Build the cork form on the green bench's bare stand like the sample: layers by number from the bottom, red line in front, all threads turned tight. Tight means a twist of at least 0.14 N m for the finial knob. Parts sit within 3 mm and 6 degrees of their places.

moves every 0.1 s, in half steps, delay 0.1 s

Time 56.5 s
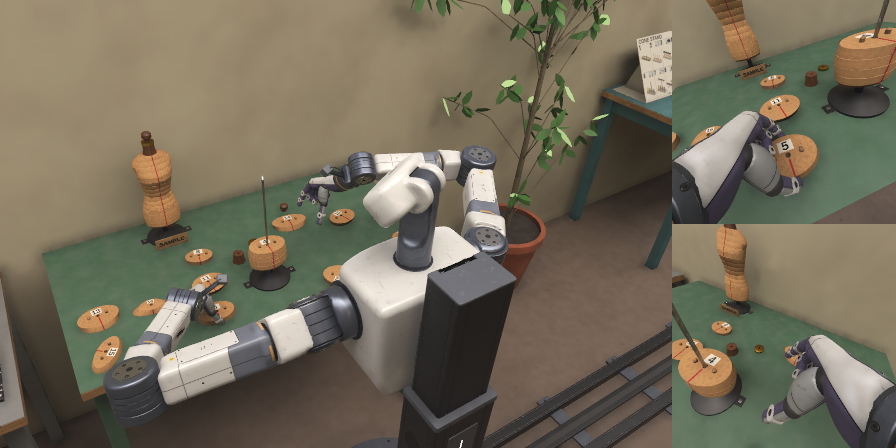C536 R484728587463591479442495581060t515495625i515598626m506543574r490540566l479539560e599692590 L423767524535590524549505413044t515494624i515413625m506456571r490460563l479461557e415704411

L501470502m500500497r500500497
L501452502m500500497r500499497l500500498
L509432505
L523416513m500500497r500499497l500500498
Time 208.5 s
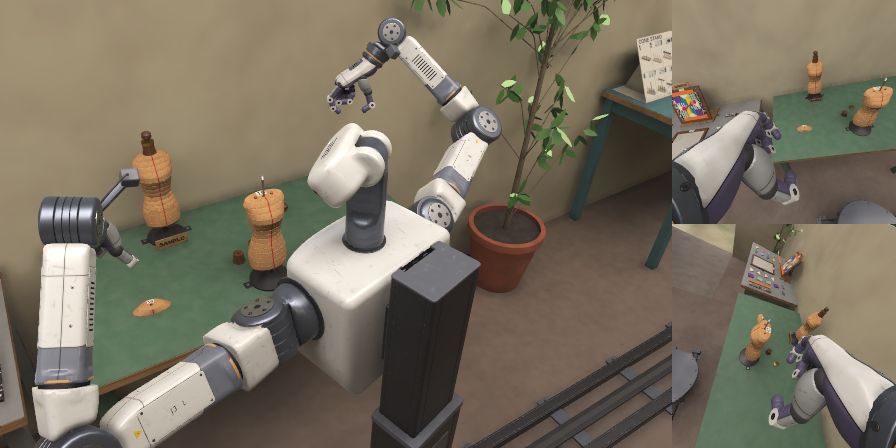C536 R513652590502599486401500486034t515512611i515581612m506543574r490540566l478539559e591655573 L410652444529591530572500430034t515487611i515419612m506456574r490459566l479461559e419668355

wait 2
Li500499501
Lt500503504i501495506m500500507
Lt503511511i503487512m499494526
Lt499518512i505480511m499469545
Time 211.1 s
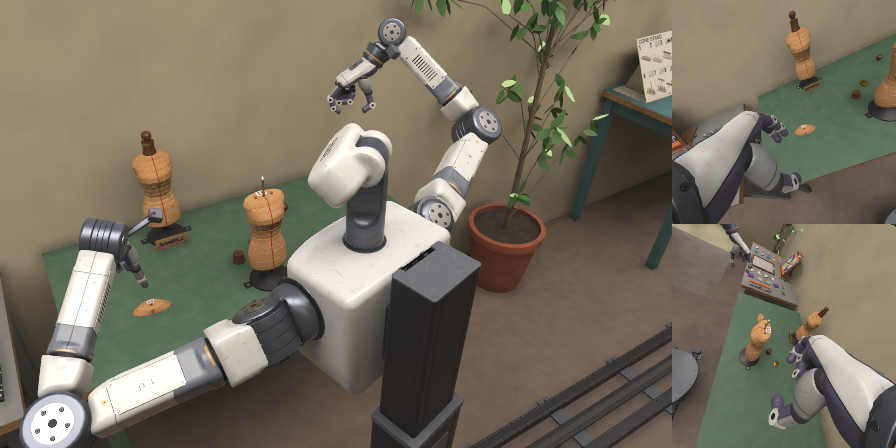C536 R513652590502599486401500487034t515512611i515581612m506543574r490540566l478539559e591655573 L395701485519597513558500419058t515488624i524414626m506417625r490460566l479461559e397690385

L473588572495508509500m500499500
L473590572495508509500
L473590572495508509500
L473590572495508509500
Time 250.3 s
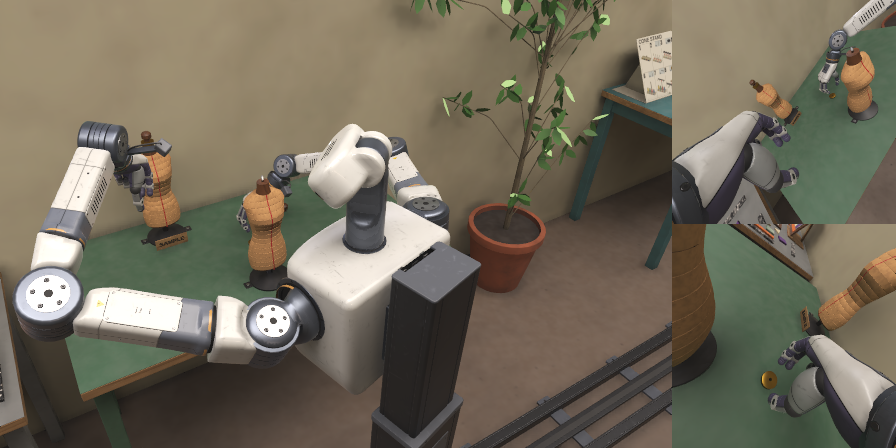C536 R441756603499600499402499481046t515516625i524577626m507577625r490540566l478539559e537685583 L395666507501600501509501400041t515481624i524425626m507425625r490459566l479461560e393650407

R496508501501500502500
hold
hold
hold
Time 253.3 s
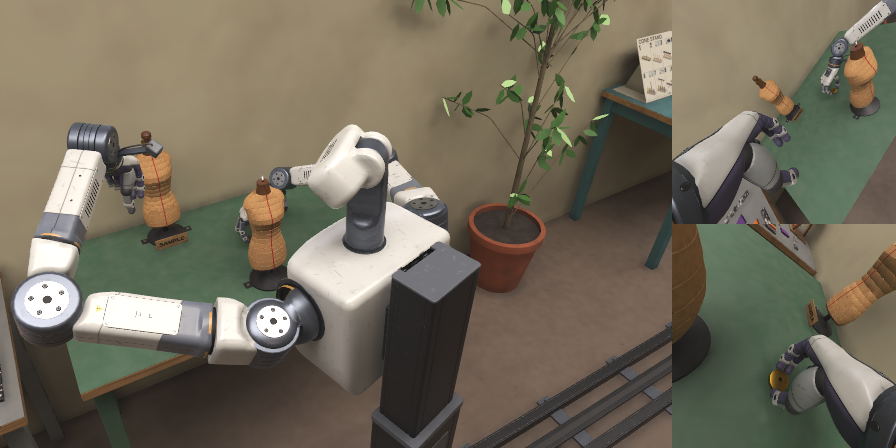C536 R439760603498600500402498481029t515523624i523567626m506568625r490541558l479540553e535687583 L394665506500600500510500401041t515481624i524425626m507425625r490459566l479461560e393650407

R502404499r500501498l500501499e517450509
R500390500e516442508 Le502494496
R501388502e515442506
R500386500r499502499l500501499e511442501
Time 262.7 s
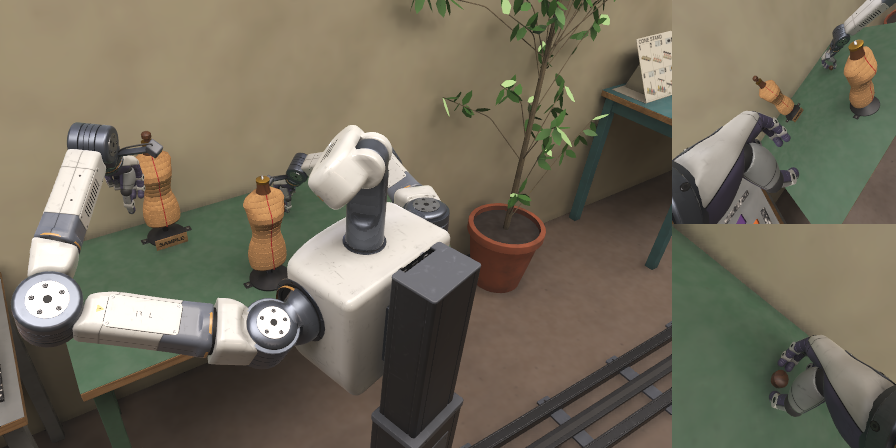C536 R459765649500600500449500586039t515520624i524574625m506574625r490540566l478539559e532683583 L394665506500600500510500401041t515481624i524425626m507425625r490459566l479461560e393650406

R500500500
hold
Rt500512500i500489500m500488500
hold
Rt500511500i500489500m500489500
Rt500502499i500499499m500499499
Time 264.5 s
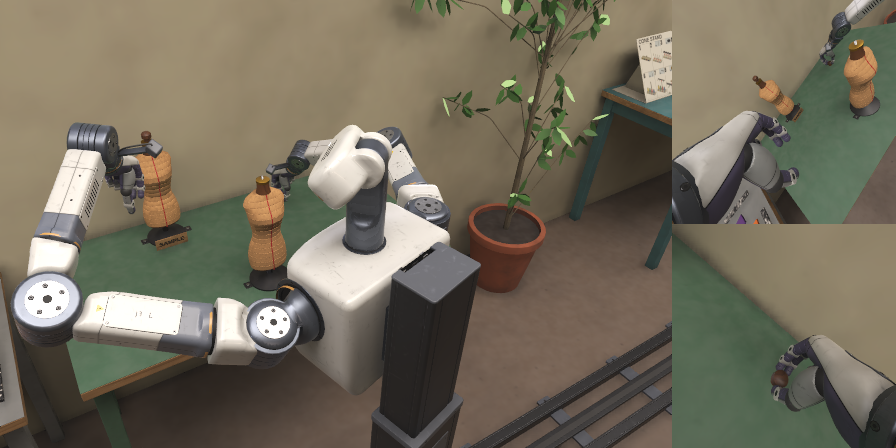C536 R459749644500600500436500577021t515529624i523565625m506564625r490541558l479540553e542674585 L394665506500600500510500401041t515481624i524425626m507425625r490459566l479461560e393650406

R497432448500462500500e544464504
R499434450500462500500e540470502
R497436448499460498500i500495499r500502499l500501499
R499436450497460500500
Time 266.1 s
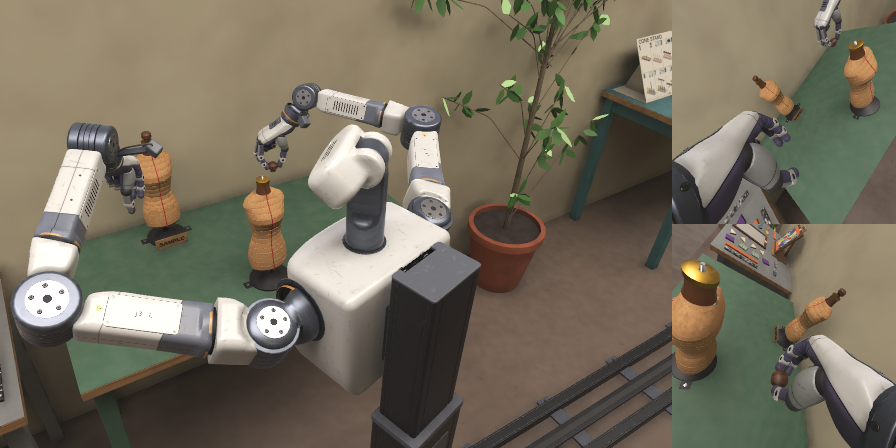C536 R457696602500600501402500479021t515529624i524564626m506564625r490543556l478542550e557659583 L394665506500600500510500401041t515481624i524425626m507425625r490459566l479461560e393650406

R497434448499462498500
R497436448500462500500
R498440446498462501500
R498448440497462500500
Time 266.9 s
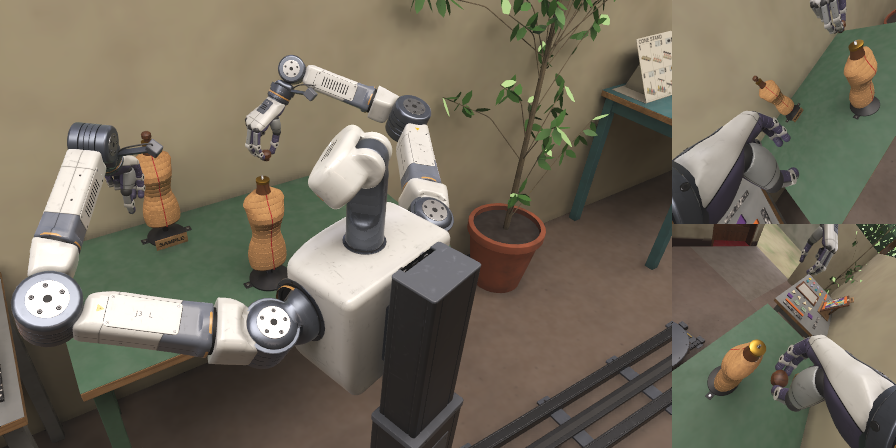C536 R456675577499600500428500431021t515529624i524564626m506564625r490543556l478542550e548652582 L394665506500600500510500401041t515481624i524425626m507425625r490459566l479461560e393650406

R498502423499472498500
R498506440500478500500
R499506463500486500500
R499502483
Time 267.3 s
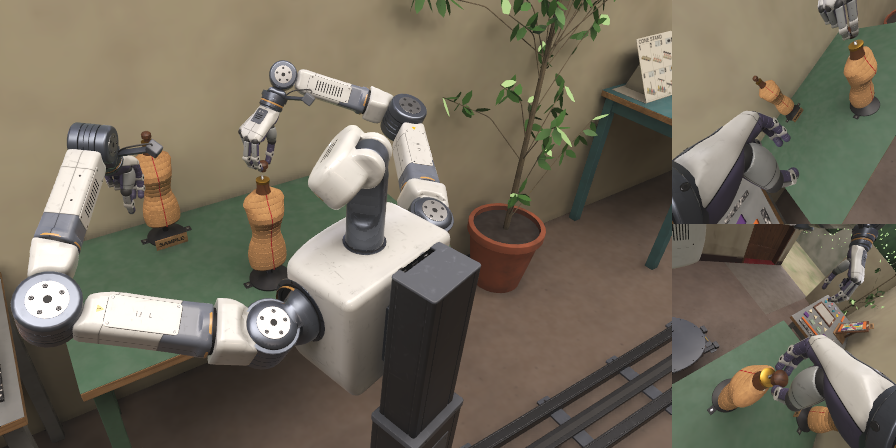C536 R456676564500600501440500420021t515529624i524564626m506564625r490543556l478542550e545652581 L394665506500600500510500401041t515481624i524425626m507425625r490459566l479461560e393650407

R499500496
R500500500
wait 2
R500504500
R498508501t502510497
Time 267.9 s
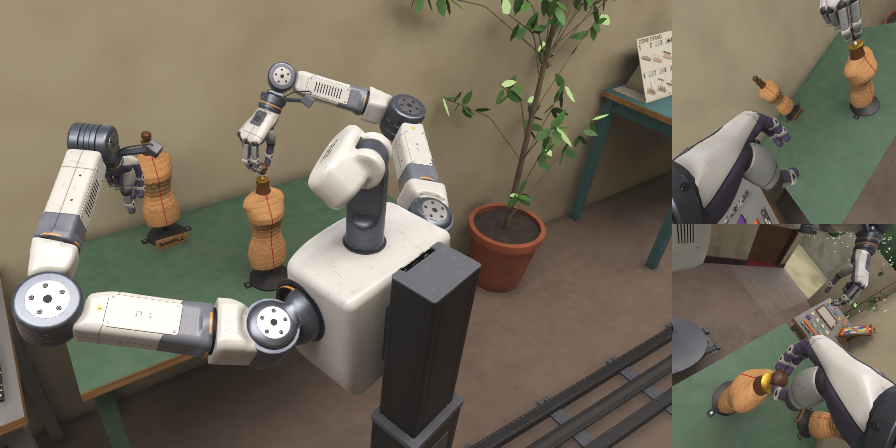C536 R456676563500600500440500420021t515529624i524564626m506564625r490543556l478542550e545652581 L394665506500600500510500401041t515481624i524425626m507425625r490459566l479461560e393650406

R498512501
R500512500
R500512500
R500510500
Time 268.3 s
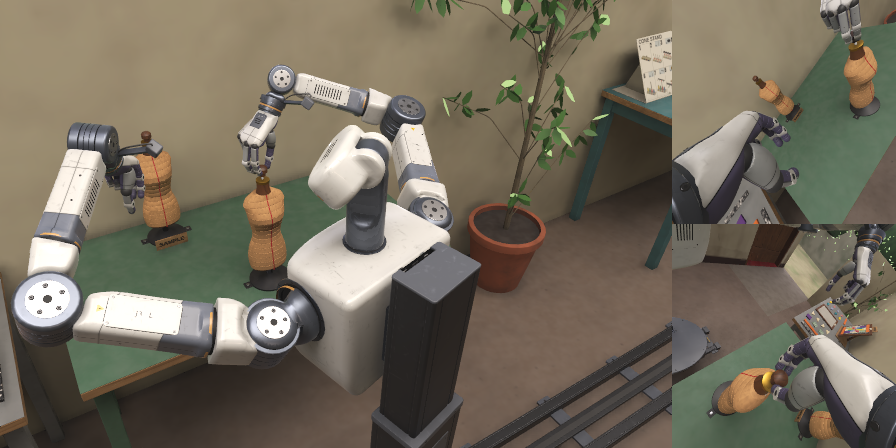C536 R456678563500600500440500420020t516529624i524564626m506564625r490543556l478542550e545653582 L394665506500600500510500401041t515481624i524425626m507425625r490459566l479461560e393650406

R500500500
hold
hold
Rt499510498
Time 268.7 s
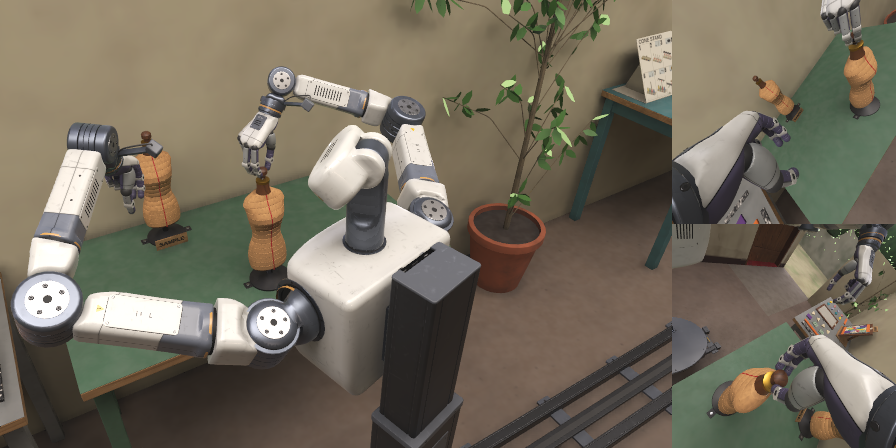C536 R456679563500600500440500420021t516529624i524565626m506564626r490543556l478542550e545653582 L394665506500600500510500401041t515481624i524425626m507425625r490459566l479461560e393650406

hold
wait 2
R500500500500508500500
R500500500500518500500
R500502500500526500500
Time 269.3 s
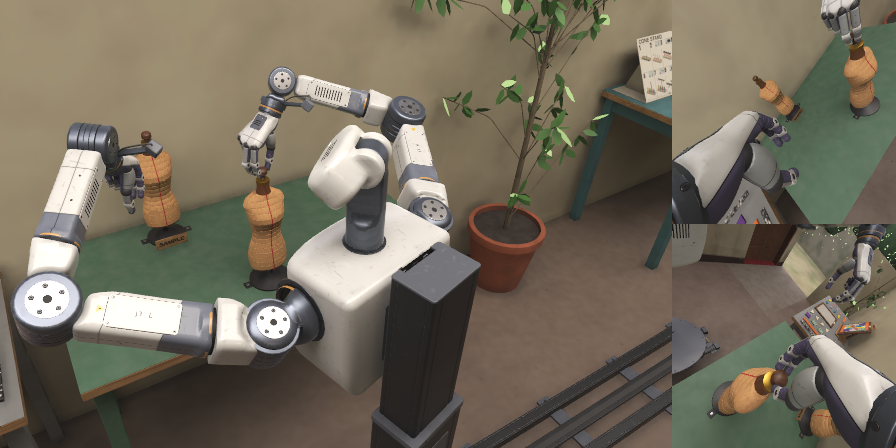C536 R456679563500600500435500424021t515529624i524565626m507565626r490543556l478542550e546653582 L394665506500600500510500401041t515481624i524425626m507425625r490459566l479461560e393650406

R500504500500528500500
R500504500500528500500
R498504501500528500500
R498504501500528500500
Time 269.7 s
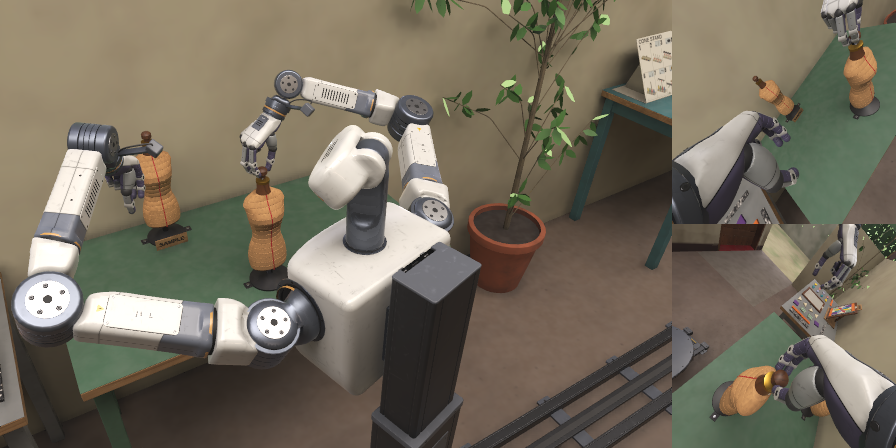C536 R456679563500600500422500438020t514529624i524564626m507564626r490543556l478542550e551652582 L394665506500600500510500401041t515481624i524425626m507425625r490459566l479461560e393650406

R498504501500528500500
R500502500500548500500
R498502501500576500500
R500504500500596500500t502510497i499495498
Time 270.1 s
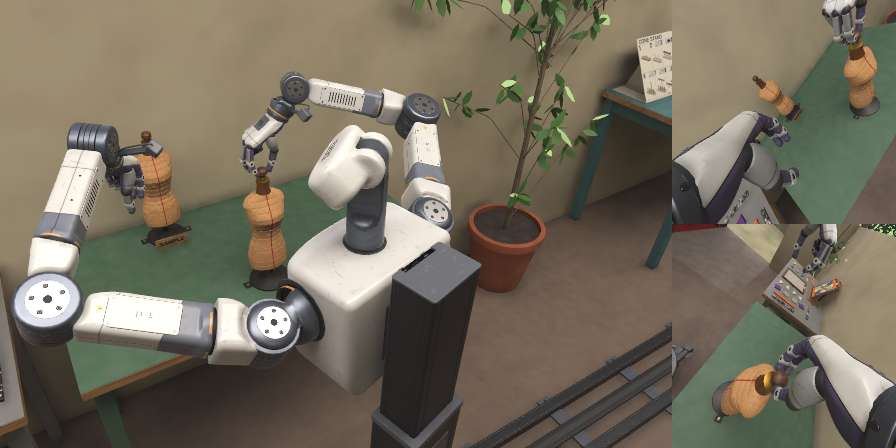C536 R456679563500600500403500476020t514529624i524564625m507564625r490543556l478542550e556650581 L394665506500600500510500401041t515481624i524425626m507425625r490459566l479461560e393650406

R500502500500600500500
R498502501500602500500
R498502501500602500500
R500502500500604500500
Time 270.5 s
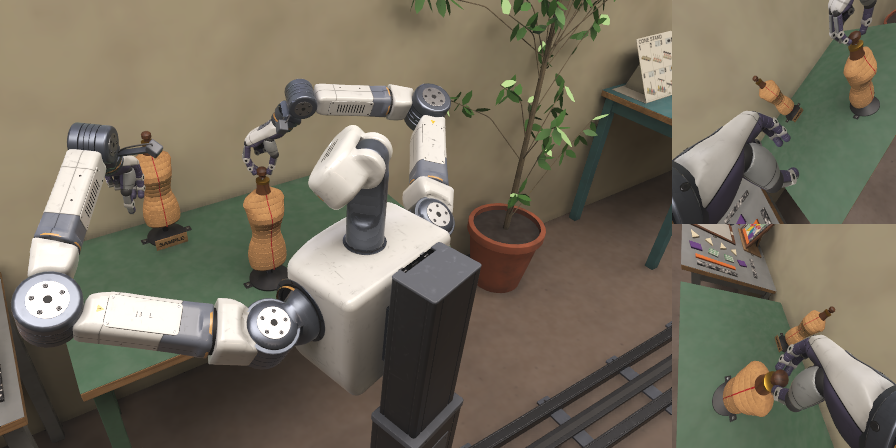C536 R456679563500600500407500537020t515529624i524564625m507564625r490543556l478542550e558641577 L394665506500600500510500401041t515481624i524425626m507425625r490459566l479461560e393650406

R498500501500602500500
R498502501500602500500
R498502501500604500500
R498500501500604500500
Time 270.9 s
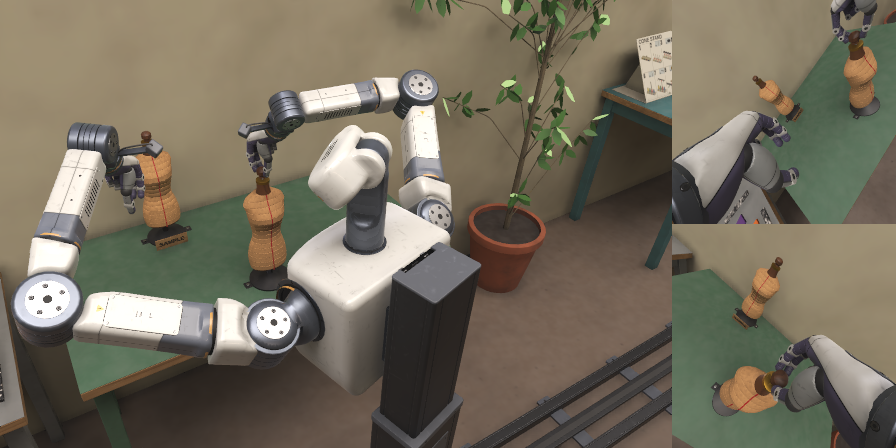C536 R456679563500600500454500589020t515528624i524564625m507564625r490543556l478542550e546630572 L394665506500600500510500401041t515481624i524425626m507425625r490459566l479461560e393650407

R498502501500602500500
R498502501500602500500
R498502501499602498500
R498502501499602498500
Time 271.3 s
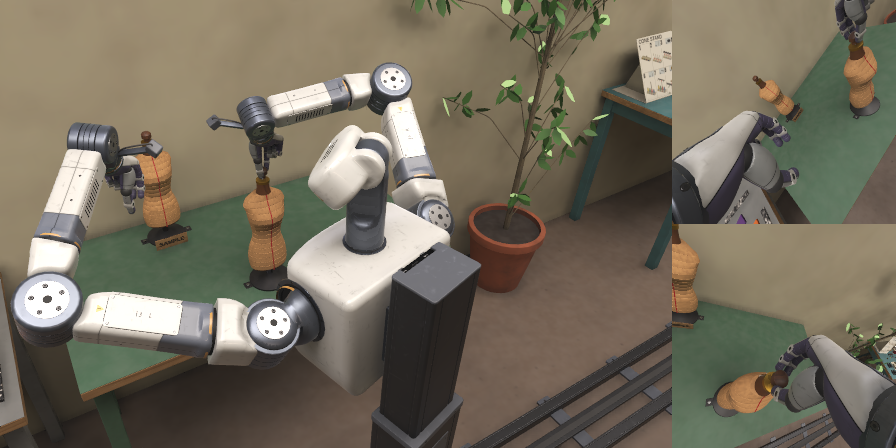C536 R456679563499600500523500597021t515528624i524564625m507564625r490543556l478542550e529626565 L394665506500600500510500401041t515481624i524425626m507425625r490459566l479461560e393650407

R498504501499602498500
R500504500499602498500
R501504502499602498500
R500504500497600500500
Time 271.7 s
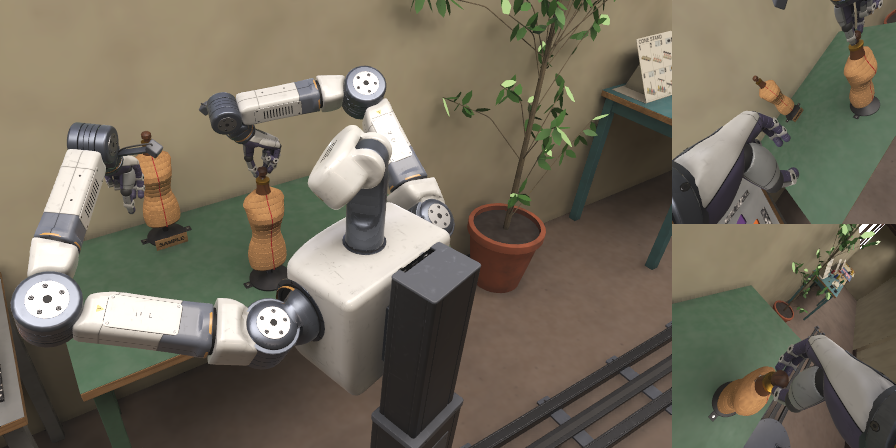C536 R456679563500600500581499559021t515528624i524563625m506564625r490543556l478542550e516624557 L394665506500600500510500401041t515481624i524425626m507425625r490459566l479461560e393650406

R500504500498598501500
R498502501498566501500t503512497i499497499m500496498
hold
hold
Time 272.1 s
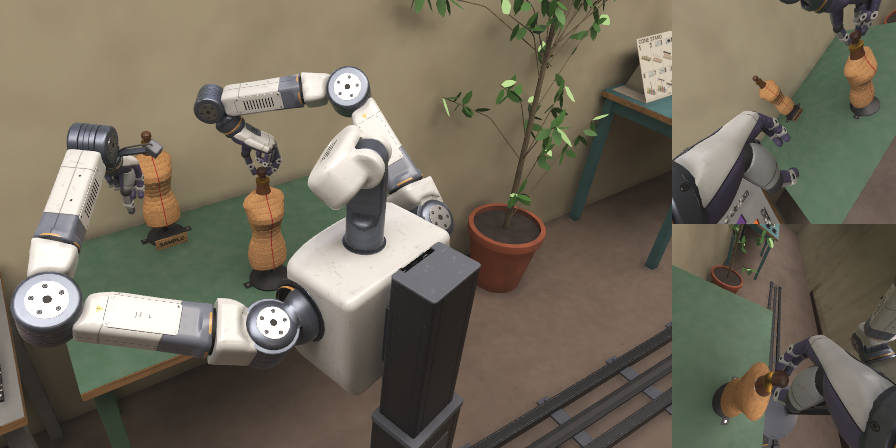C536 R455679563500600500599500516021t515528624i524564625m507564625r490543556l478542550e510621550 L394665506500600500510500401041t515481624i524425626m507425625r490459566l479461560e393650406

R501502502498500501500
hold
R501502502500498500500t501506499i499498500m500498500e499490488
R498502501500492500500t500501500i500499500m500499500
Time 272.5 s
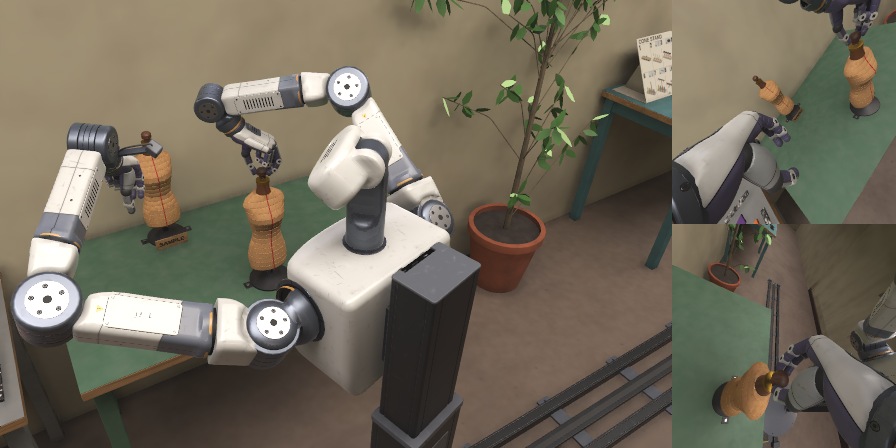C536 R456679563500600500599500517021t515528624i524564625m507564625r490543556l478542550e510620549 L394665506500600500510500401041t515481624i524425626m507425625r490459566l479461560e393650406

R498502501500470500500t500498500i500502500m500502500
R500504503498432501500t500498500i500503500m500503500
R500502503498400501500t500498500e548472506
R500500500500388500500i500501500
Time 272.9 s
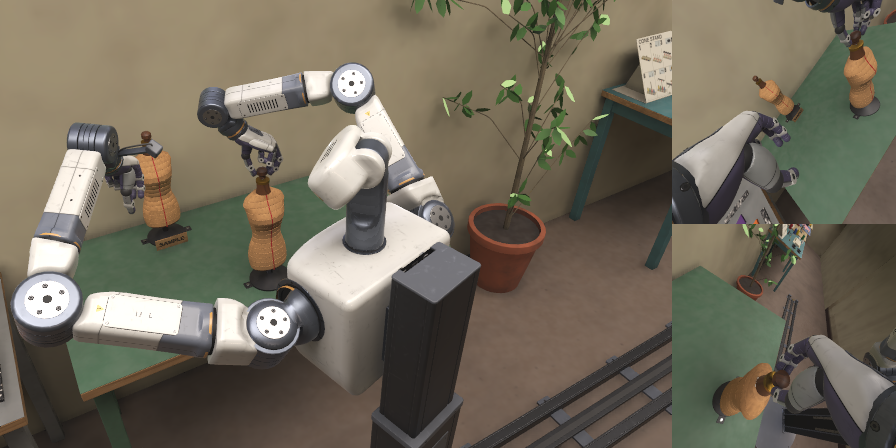C536 R455680564500600499578501563027t515525624i524567625m507567625r490543556l478542550e515617549 L393666506500600500510500401041t515481624i524425626m507425625r490459566l479461560e393650406

R500498497500386500500
R502498499501386502500e583488531
R501500502501386502500m500501500r500499502l500499501
R501500502500386500500i500501500r500496504l501497503
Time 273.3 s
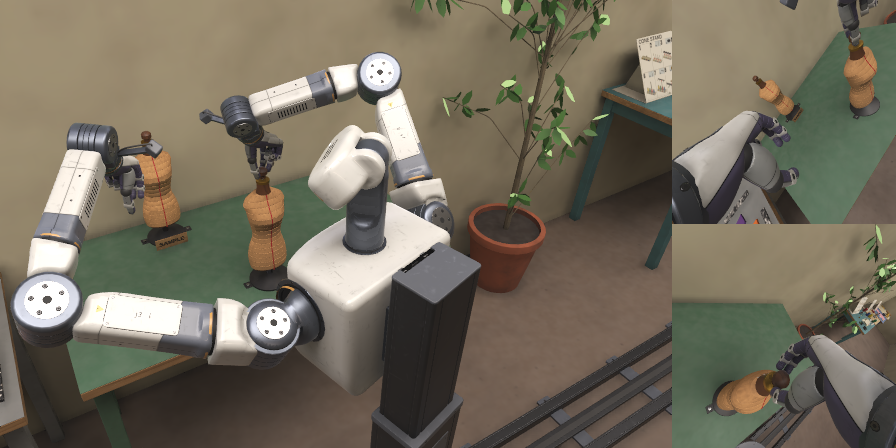C536 R455680563500600500519500598027t515525624i524567625m507568625r490543556l478542551e530614555 L394666506500600500510500401041t515481624i524425626m507425625r490459566l479461560e393650406

R500500500498386501500m500501500r500497503e599528557
R500500500498386501500r500499503l501498502
R502500499498386501500l500500501e594556558
R500502500498386501500l500500501
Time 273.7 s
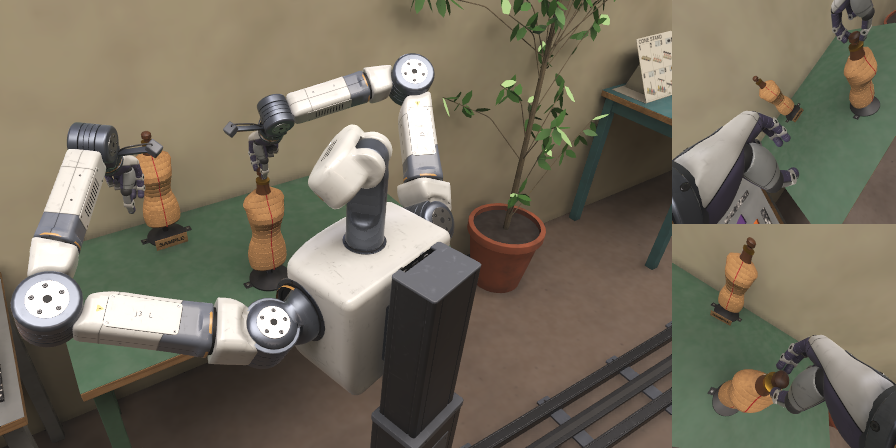C536 R455680563501600500435501576028t515525624i524568625m507568625r490540560l478539554e550622566 L394665506500600500510500401041t515481624i524425626m507425625r490459566l479461560e393650406

R501502502500388503500i500501500r500500503l500500502
R500502503498392501500r500500504
R500500503498396501500r500500504e524592547
R498500501498394501500l501500502e496610549
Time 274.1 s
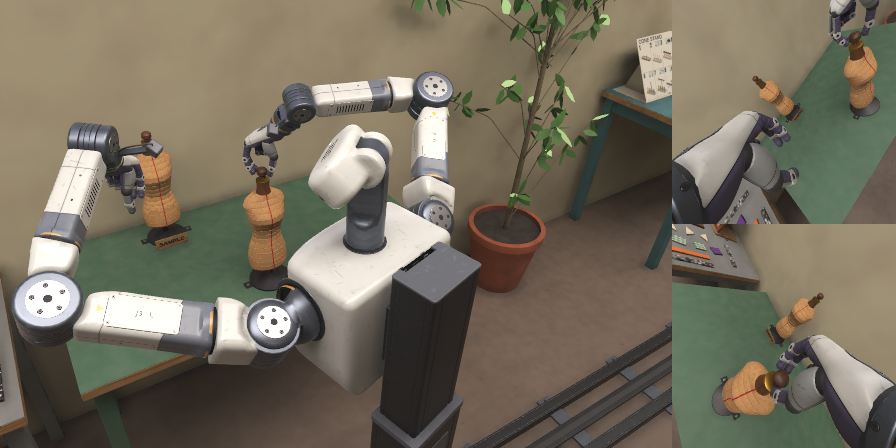C536 R455680563500600501402500519028t515525624i524569625m507568625r490540564l478539556e560639576 L394665506500600500510500401041t515481624i524425626m507425625r490459566l479461560e393650406

R500502503497394500500r500500502e472614545
R501504504497388500500
R500502503497386500500l500500502
R499500498497384500500
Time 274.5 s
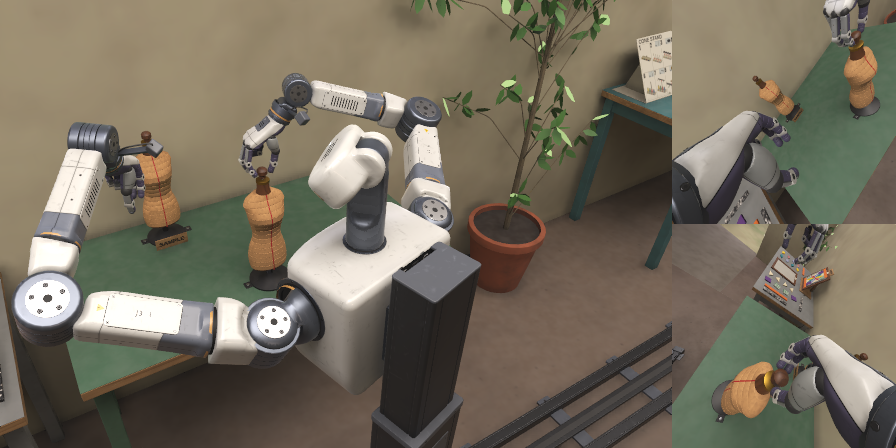C536 R456680564500600501416500446028t515525624i524569625m507568625r490540566l479539558e552656583 L394665506500600500510500401041t515481624i524425626m507425625r490459566l479461560e393649406

R498500497497396500500
R498502497497434500500l500500501
R499502498499474498500
hold
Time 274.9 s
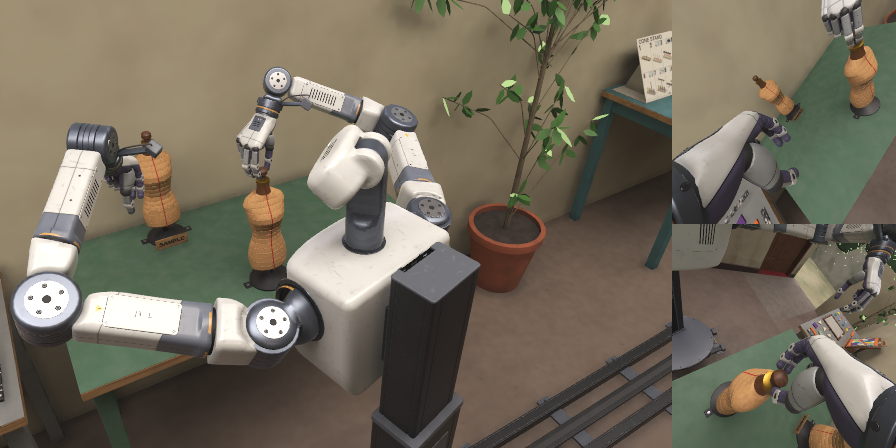C536 R455680563499600499451499413028t515525624i524569625m507568625r490540566l479539559e540659583 L393666506500600500510500401041t515481624i524425626m507425625r490459566l479461560e393650406

hold
Rm500499500
Rt500504500i500491500m500495500
R500500500502508499500
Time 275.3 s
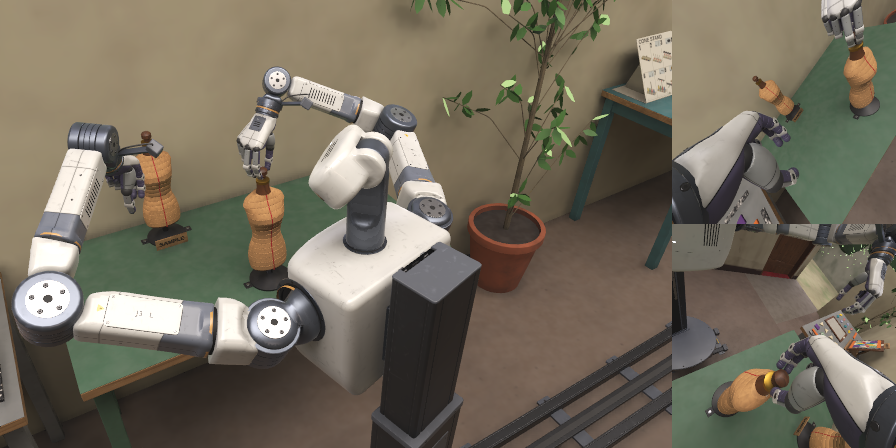C536 R455680563500600499451499413026t515526624i524567625m507567625r490540566l479539559e540659583 L394665506500600500510500401041t515481624i524425626m507425625r490459566l479461560e393650406

R501500502502544499500t500504500i500496500m500495500e542488502
R502500503500586500500t500501500m500499500
R504498502501610502500t501508498i499497499m500497499r500500499l500500499
R503498500501618502500t502513497i498493498m499495498r500500497l501500498e575464492
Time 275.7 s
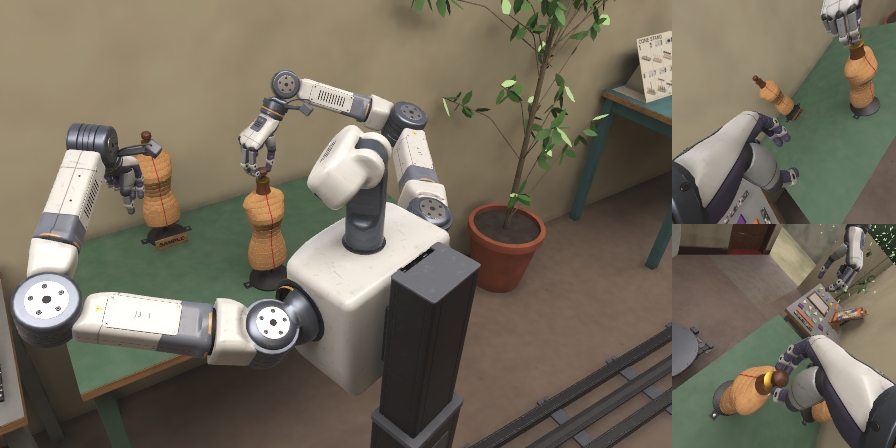C536 R456680563501600500411501454022t515528624i524565626m507565626r490540565l478539559e551657583 L394665506500600500510500401041t515481624i524425626m507425625r490459566l479461560e393650406

R500498500500614503500t502515495i498491497m499492496l501501497
R500498500500610503500t502513496i498490497r500500497
R500498500500608500500t502514496i499489497m500491497r500500497l501500497
R498498501500610500500l500500498e483438478
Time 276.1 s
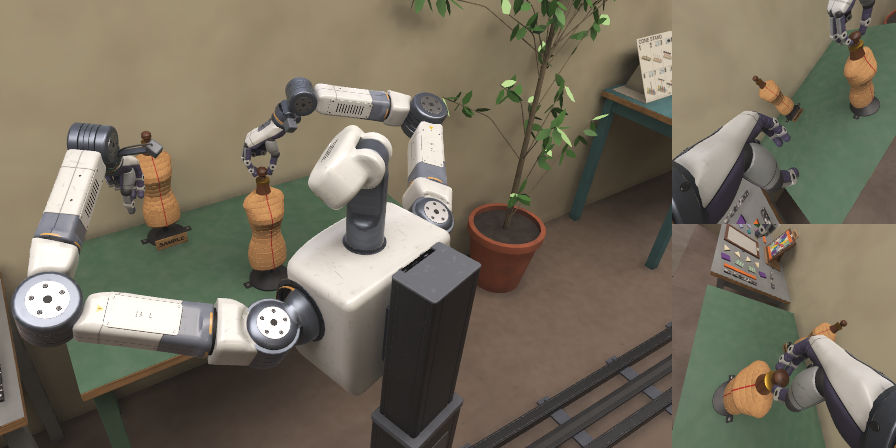C536 R456680563501600500402501520020t515529624i524564625m506564625r490540562l479540556e558648580 L394665506500600500510500401041t515481624i524425626m507425625r490459566l479461560e393650406

R498498501500612500500t501514496m500492497r500500497l500500498
R500498500501614502500t501515496i498491497r500500497l500500498
R500498500500616500500e421434465
R498498501500618500500r500501498l500501498
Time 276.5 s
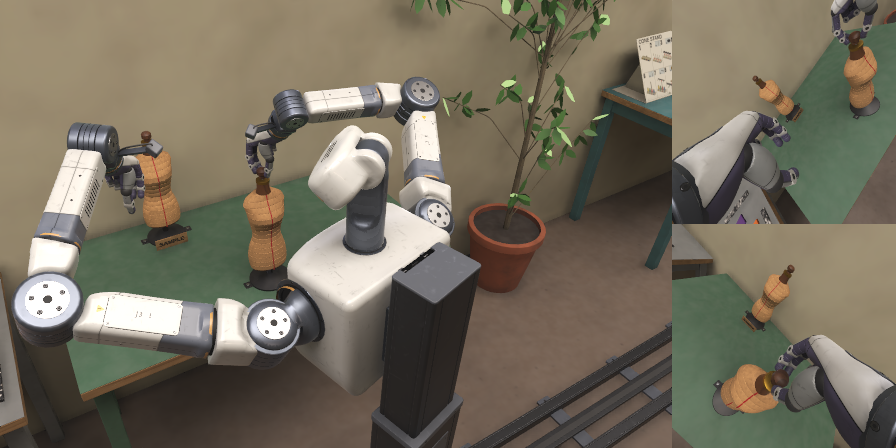C536 R456680563500600499444501583020t515528624i524563625m506563625r490540559l479539553e547635575 L394665506500600500510500401041t515481624i524425626m507425625r490459566l479461560e393650407

R498498501502618499500e403446452
R500500500502616499500e407438434
R500498500502614499500i498492498r499501499l500501499e416426416
R500498500500616500500e417436415
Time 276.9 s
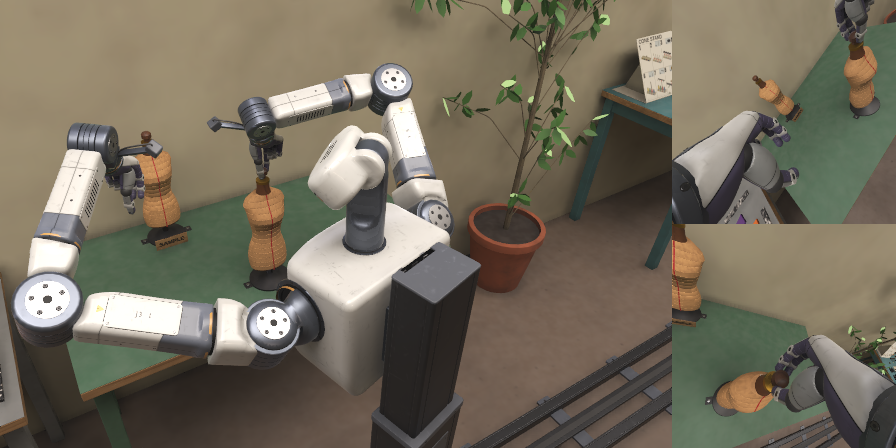C536 R456680563500600500522500598020t514528624i524563625m506563625r490541557l478541552e529622562 L394665506500600500510500401041t515481624i524425626m507425625r490459566l479461560e393650407

R501498502500618500500e419460424
R500498503500618500500t503516496r500501499l500501499e424486440
R500498503500616500500
R501498502500612500500e444518478
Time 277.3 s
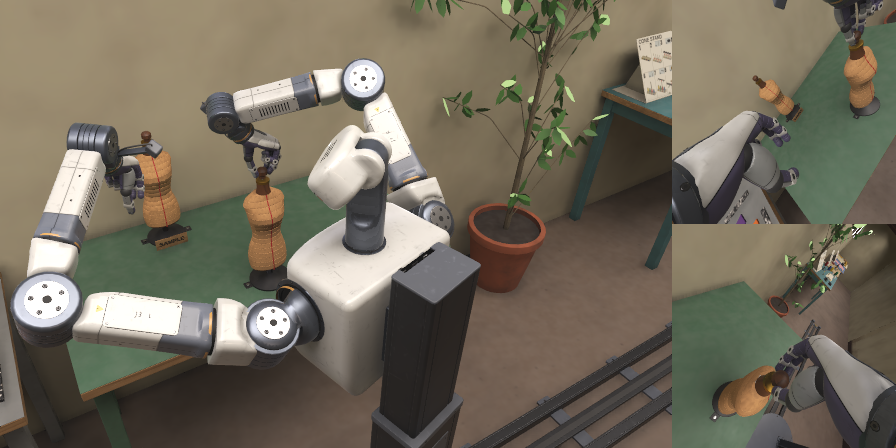C536 R456680563500600500586500551020t514528624i524563625m506563625r490542556l478542551e514618551 L393666506500600500510500401041t515481624i524425626m507425625r490459566l479461560e393650407

R501498502499584498500e462510481
R498498501500542500500
hold
R501498502498500501500
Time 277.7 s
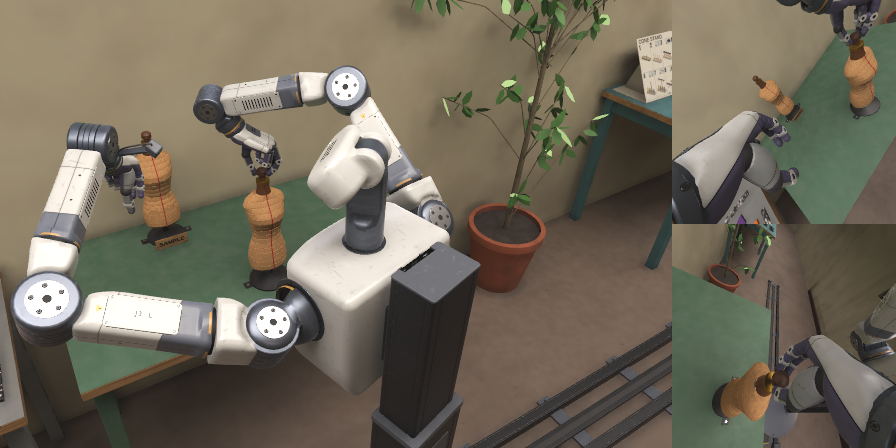C536 R456680563500600501599500515020t514528624i524563626m506563625r490542556l478542551e509620548 L394665506500600500510500401041t515481624i524425626m507425625r490459566l479461560e393650406

hold
R500498503498498501500t503510497i499494498m500495498
R498498501500492500500t501502500i500499500m500499500
R500498500500476500500t500498500i500502500m500501500
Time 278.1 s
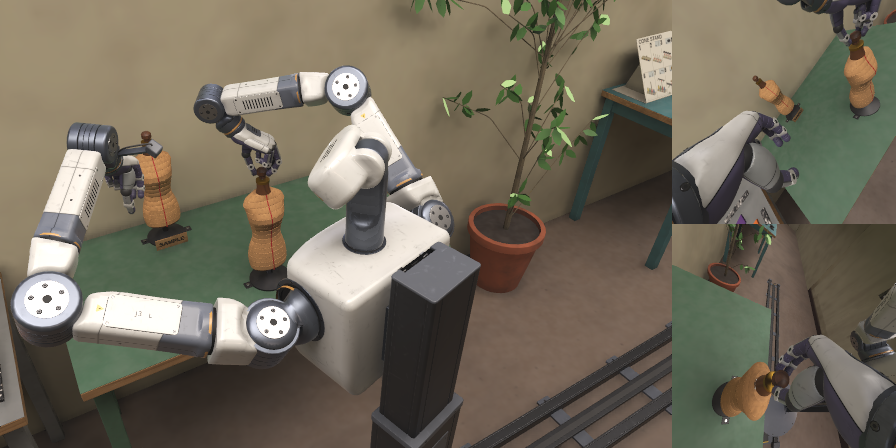C536 R456680563500600500599500517021t514528624i524564626m506564626r490542556l478542551e509620548 L394665506500600500510500401041t515481624i524425626m507425625r490459566l479461560e393650406

R500500500498438501500t500497500i500504500m500504500
R498500501498404501500t500496500i500504500m500504500e545474505
R500500500500390500500
R502500499500386500500t500499500i500503500m500502500r500499502l500499501e570476518
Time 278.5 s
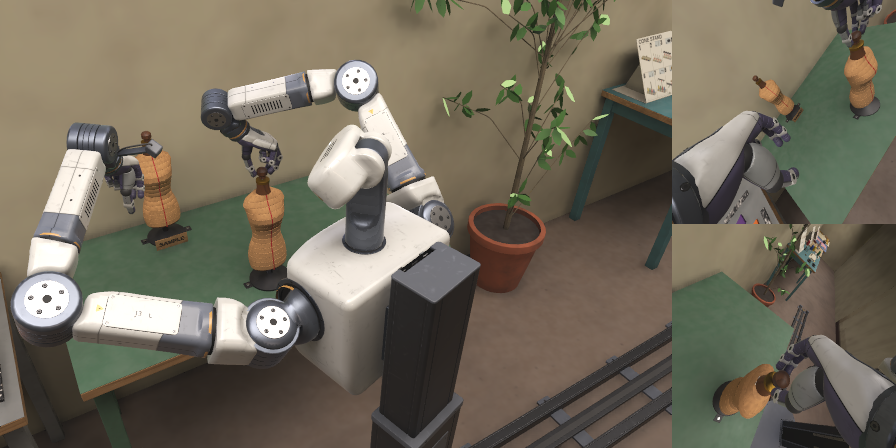C536 R455680563500600500574500567029t514524625i524568626m506568626r490542556l478542551e517616549 L394666506500600500510500401041t515481624i524425626m507425625r490459566l479461560e393650406

R502500499500386500500r500497503l501497503
R500500500500384500500t501501500i500501500r500498506l500498504
R500500500498386501500r500499504l501499506e594510548
R500500500498386501500r500500503l501500505
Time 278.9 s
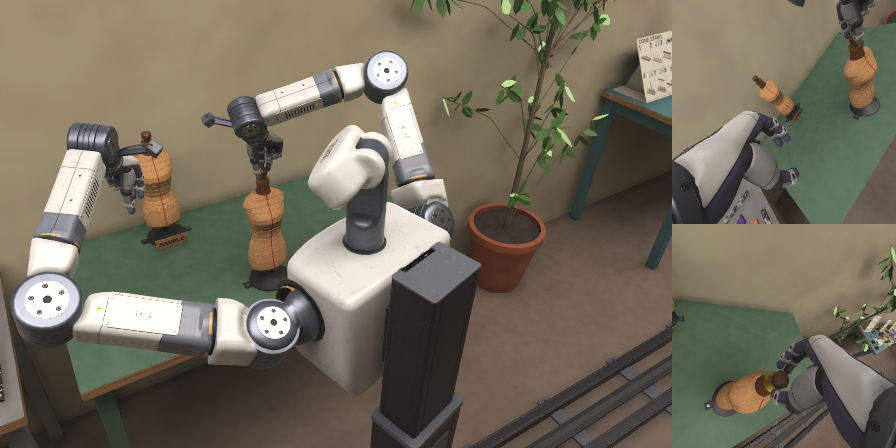C536 R455680563501600499504501600030t515524625i524569626m506569626r490540561l478540555e534615557 L394665506500600500510500401041t515481624i524425626m507425625r490459566l479461560e393650406

R500500500500386503500r500500502e601540557
R502500499500386503500r500500502l500500502
R501502502498388501500r500500502e586568557
R501502502498388501500r500500502l500500501
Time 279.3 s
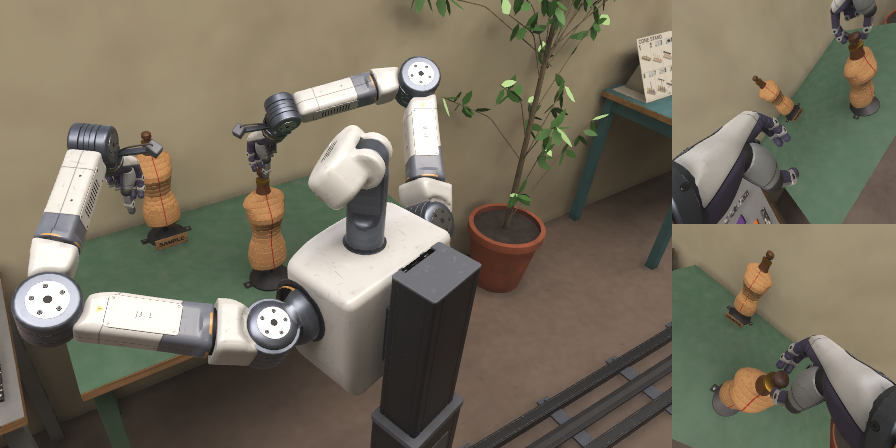C536 R455680563500600500431500572030t515524625i524569626m506569626r490540564l478540559e553625568 L394665506500600500510500401041t515481624i524425626m507425625r490459566l479461560e393650406

R500502503498392501500r500500502
R498500501498396501500e528592549
R498502501498394501500e500610551
R500502503498392501500e474618548
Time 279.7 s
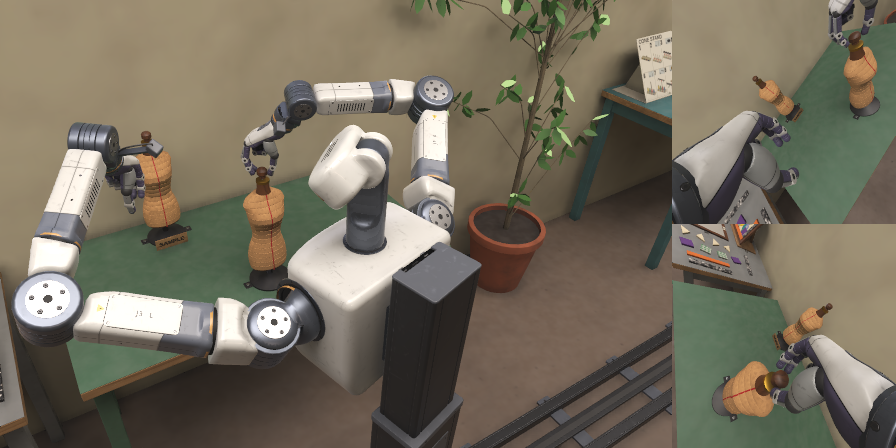C536 R455679563500600501400500505030t515524625i524569626m506569626r490540566l479540559e559643578 L394665506500600500510500401041t515481624i524425626m507425625r490459566l479461560e393650406

R501504504497390500500
R500502503497388500500
R499500498497386500500
R498500497499390498500
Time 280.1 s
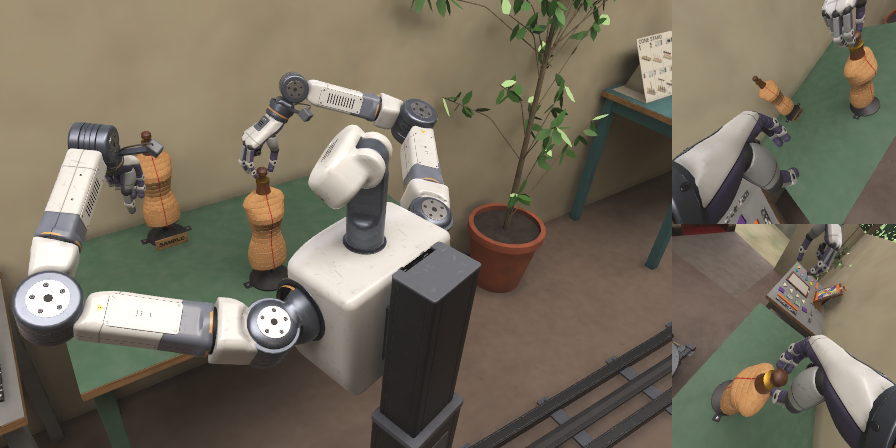C536 R456679564499600500425500433030t515524625i524569626m506569626r490540566l479540559e549657583 L394665506500600500510500401041t515481624i524425626m507425625r490459566l479461560e393650407

R498502497499424498500
R499502498
hold
R504500499500500500500
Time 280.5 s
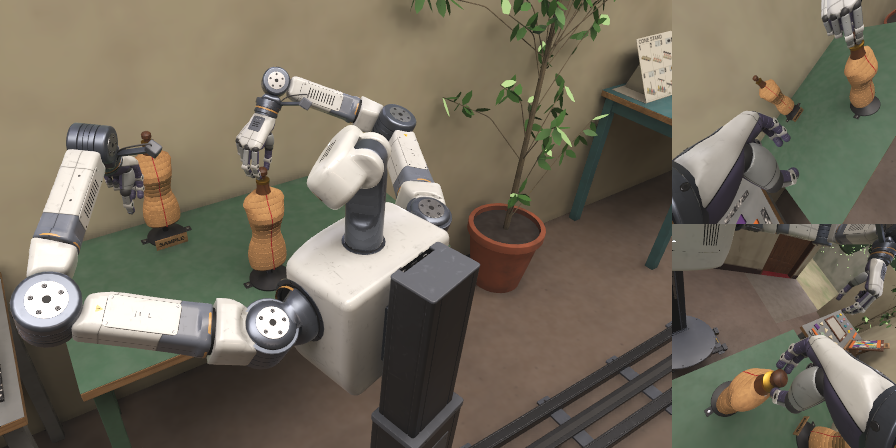C536 R455680563500600500451500413030t515524625i524569626m506569626r490540566l479540559e540659583 L394665506500600500510500401041t515481624i524425626m507425625r490459566l479461560e393650407

R502500499
Rt500506500i500493500m500494500
R498500501
R501500502499520498500i500493500m500494500
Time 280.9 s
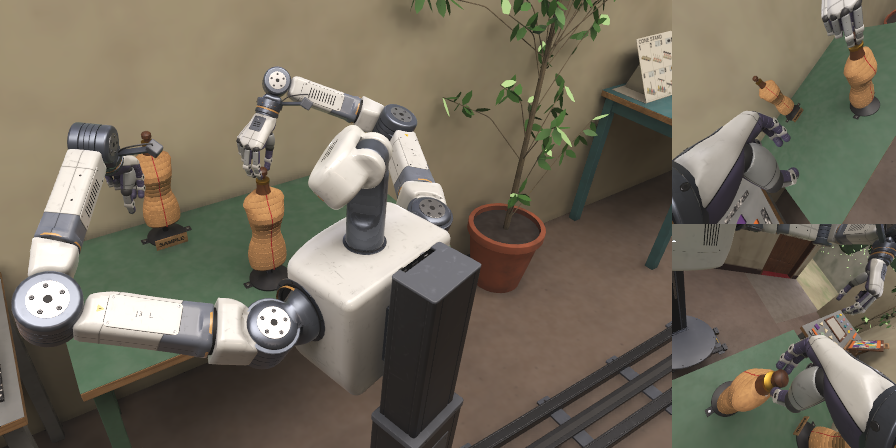C536 R455680563500600500451500413023t515527625i524565626m506565626r490540566l479540559e540659583 L394666506500600500510500401041t515481624i524425626m507425625r490459566l479461560e393650407

R503500500500562500500t500503499i500497499m500499499e554486503
R503500500502598499500t501509497i499495498m500497498r500500499l500500499
R503500500500614500500t502515496i498492497m500494497r500500497l500500497
R500500500498616501500t502516495i498490497m500492497l501500497e569466491
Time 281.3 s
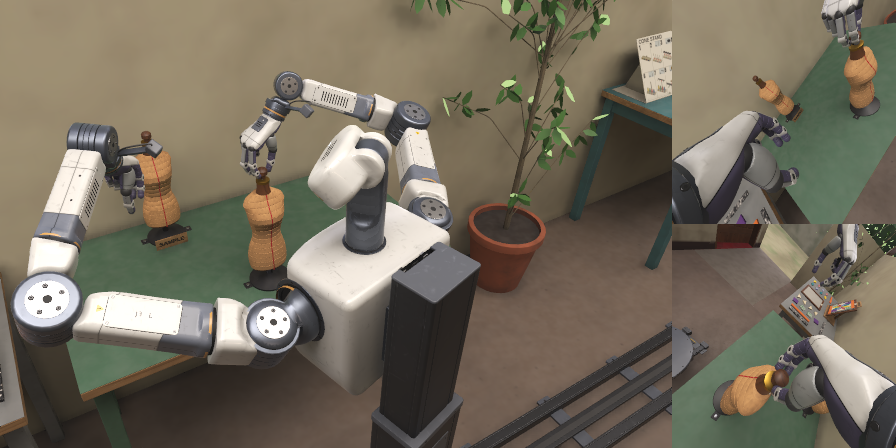C536 R456680563501600500412501453020t514529624i524565626m506565625r490540564l478540558e552656583 L394665506500600500510500401041t515481624i524425626m507425625r490459566l479461560e393650406

R500498500500612503500t503515496r500500497
R500498500501608502500r500500497l501501498
R500498500500608500500l500500498e497442480
R498498501500610500500r500500497l500500498
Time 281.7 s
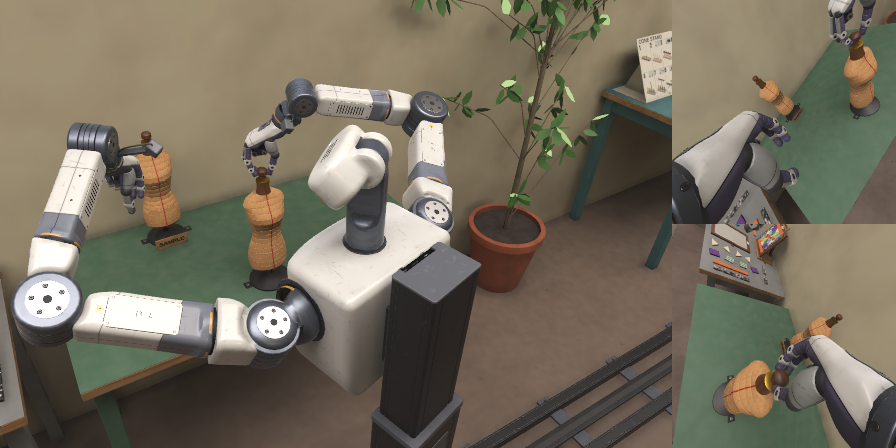C536 R456680563500600499403501526020t515529624i524564626m506564625r490540561l479540555e558647580 L394665506500600500510500401041t515481624i524425626m507425625r490459566l479461560e393650406

R498498501500614500500r500501497l500500498
R498498501502616499500e428434467
R498498501500616500500r500501498l500501498
R498498501502618499500e406442455
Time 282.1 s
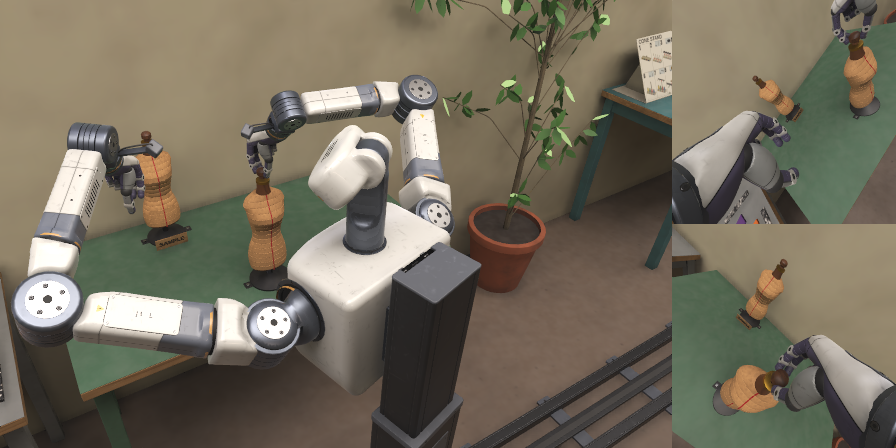C536 R456680563500600499451501587020t515529624i524563626m506563625r490541558l479540553e546634574 L394665506500600500510500401041t515481624i524425626m507425625r490459566l479461560e393650407

R498500501502618499500e402444447
R498500501500616497500r500501499l500501499e409430427
R500498500499616498500e415426412
R501498502500616500500e420450421
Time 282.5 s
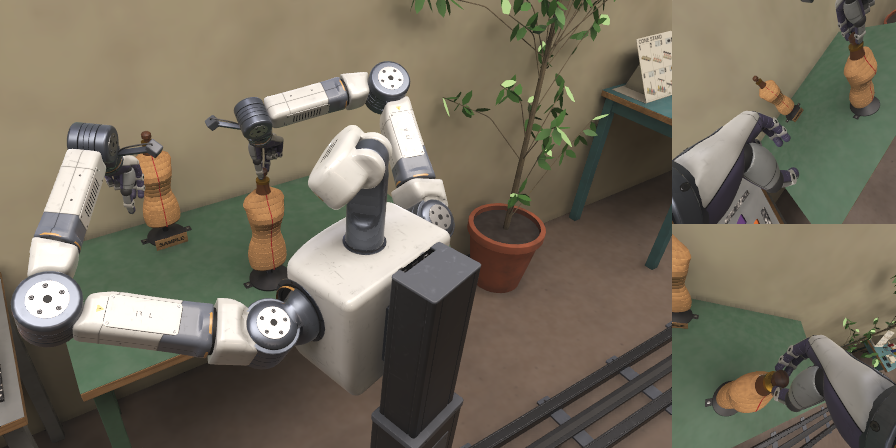C536 R456680563500600500529500596020t514528624i524563625m506563625r490541557l478542551e528621561 L394665506500600500510500401041t515481624i524425626m507425625r490459566l479461560e393650407

R500498503500618500500i498493498r499501499
R500498503499616498500e427512469
R501498502499618498500e435512470
R501498502499606498500e449500461
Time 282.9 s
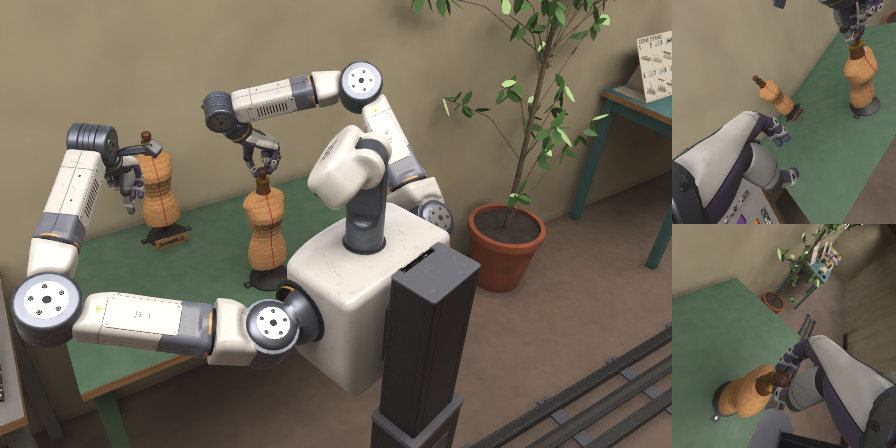C536 R456680563500600500590500544020t514528624i523563625m506563625r490542556l478542551e513620552 L393665506500600500510500401041t515481624i524425626m507425625r490459566l479461560e393650406

R500498500500568500500t505517496r500501500
hold
R501498502
hold
